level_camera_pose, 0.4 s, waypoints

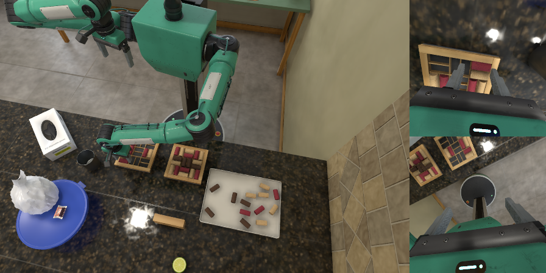R -328 615 694, 0 100 0, -89 0 45, 110. L -378 990 447, -1 100 -2, -98 -1 21, 53. Base. Camera 1049, 0 87 50, 100 0 0
R418654424500600500411500545110 L406747362499600498402499521053 B500500500

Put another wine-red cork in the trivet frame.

L442738346499600498403499522053
